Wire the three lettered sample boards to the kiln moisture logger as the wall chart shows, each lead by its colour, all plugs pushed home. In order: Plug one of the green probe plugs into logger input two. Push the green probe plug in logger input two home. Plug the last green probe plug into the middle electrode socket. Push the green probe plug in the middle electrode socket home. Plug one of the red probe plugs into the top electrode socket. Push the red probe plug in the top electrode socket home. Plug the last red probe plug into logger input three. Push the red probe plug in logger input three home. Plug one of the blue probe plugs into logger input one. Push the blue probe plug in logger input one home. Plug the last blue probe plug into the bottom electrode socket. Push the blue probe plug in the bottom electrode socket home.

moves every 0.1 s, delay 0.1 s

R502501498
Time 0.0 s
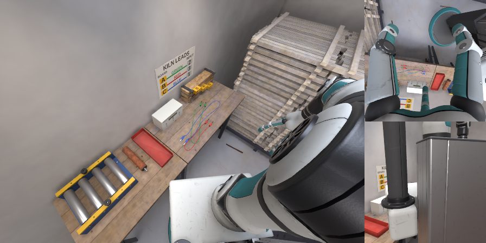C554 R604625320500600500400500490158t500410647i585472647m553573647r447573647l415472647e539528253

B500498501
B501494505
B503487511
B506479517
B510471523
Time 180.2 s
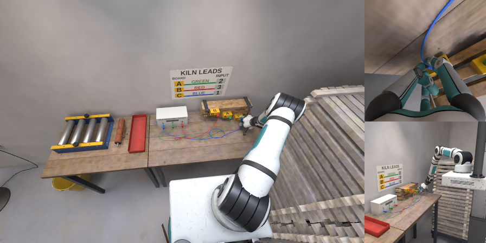C554 R621732419494582557491443581038t500528600i511496648m515521647r484522647l492497647e592597335

R498498505l500501498
R498499506l502502497
R498499506l505504497
R498498507l507506497
R498498506i496502498l505506499
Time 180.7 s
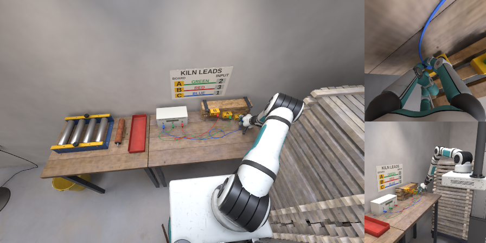C554 R621732421494582557492443582038t500528600i509496647m515521647r484522647l490496647e591597336

R498498505i494505497l505507499
R498499505i492508496l504509499
Ri491510495l506511497
Ri490511494l507513495
R498499505501499500500i489512492l506513494
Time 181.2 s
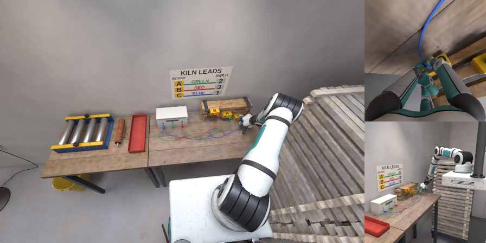C554 R621732422494582557492443582038t500528600i509496648m515521647r484522647l491496649e591598337

R498499501
R498499497
R499498498
hold
Ri500489500l505490498
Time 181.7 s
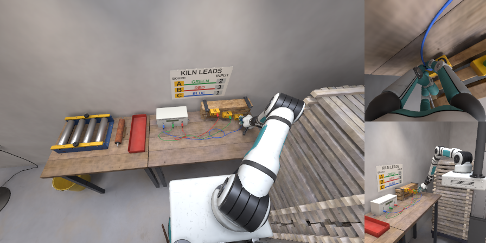C554 R621733419494582557491443582038t500528600i508504646m515521647r484522647l489503648e591597336

Ri502488501l503489499
Ri505492501l496491501
Ri507500501l493499501
Ri509504500l490508500
Ri507502500l494505499
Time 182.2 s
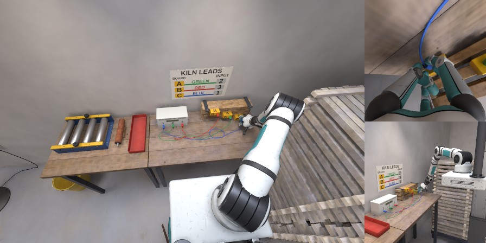C554 R621732420494582557491442581038t500528600i514496648m515521647r484522647l485495649e591597335

Ri503499499l499500499
Rl501496499
Ri499498500l501496499
Ri500498500
hold
Ri500499500
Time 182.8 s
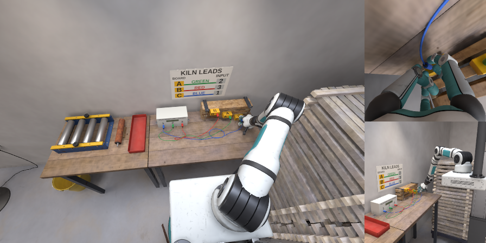C554 R621732420494582557491442581038t500528600i518495647m515521647r484522647l482495647e592597335

hold
hold
hold
R500491493
R500482486
R501473479499500500500
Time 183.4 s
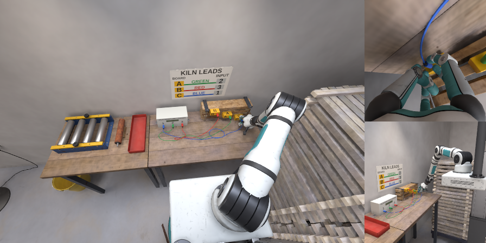C554 R621730418494582557491442581038t500528600i518494647m515521647r484522647l482495647e592596335

R502468475498501501500
R502462471498500501500
R502458468498499501500
R503456467498499500500
R502457468497499500500
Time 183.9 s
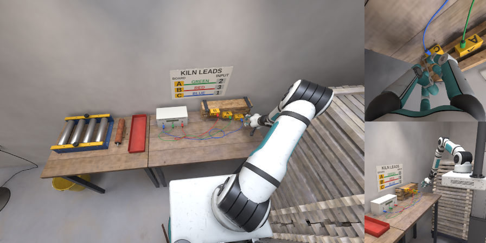C554 R622710404493583555492444583038t500528600i518494647m515521647r484522647l482495647e592576326

R502461472
R501467476499500499500
R501475481
R500482486
R500490492
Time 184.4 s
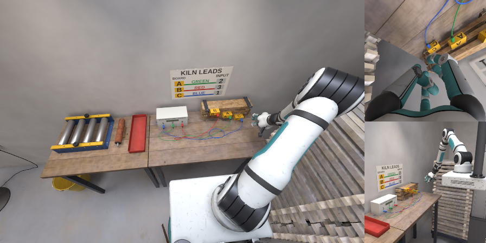C554 R624693391494584553491446584038t500528600i518494647m515521647r484522647l482495647e588558314

hold
hold
hold
hold
hold
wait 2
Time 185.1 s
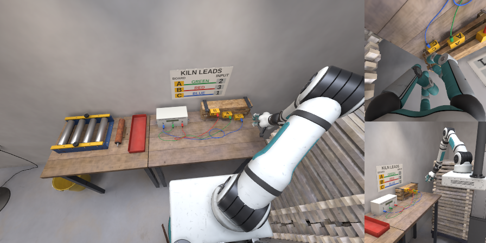C554 R624692390494585553491447584038t500528600i518494647m515521647r484522647l482495647e587556313

hold
hold
hold
hold
hold
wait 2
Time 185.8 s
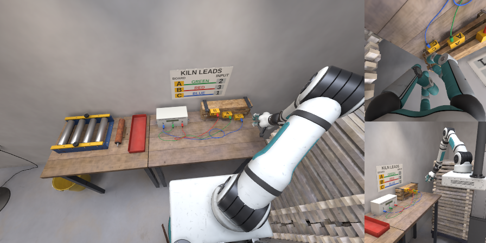C554 R624692390494585553491447584038t500528600i518494647m515521647r484522647l482495647e587556313

done
